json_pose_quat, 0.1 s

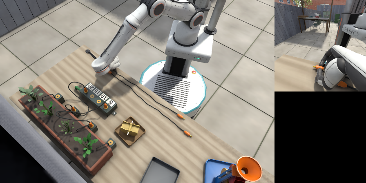R 344 -492 2, -24 -48 -84, -89 45 -1, 0, tips 25 50 154, 26 81 156, 9 62 102, -14 57 91, -31 56 82. Base. Camera 1199 -40 1086, -53 -13 -83, -26 96 1
{"arm": {"position": [0.344, -0.492, 0.002], "rotation": [0.236, 0.501, -0.820, 0.148], "gripper": 0.000, "thumb": [0.025, 0.050, 0.154], "index": [0.026, 0.081, 0.156], "middle": [0.009, 0.062, 0.102], "ring": [-0.014, 0.057, 0.091], "little": [-0.031, 0.056, 0.082]}, "base": [0.000, 0.000, 0.000]}

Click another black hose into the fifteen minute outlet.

{"arm": {"position": [0.344, -0.492, 0.014], "thumb": [0.025, 0.056, 0.151], "index": [0.027, 0.074, 0.153], "middle": [0.009, 0.062, 0.097], "ring": [-0.014, 0.057, 0.087], "little": [-0.029, 0.057, 0.078]}}
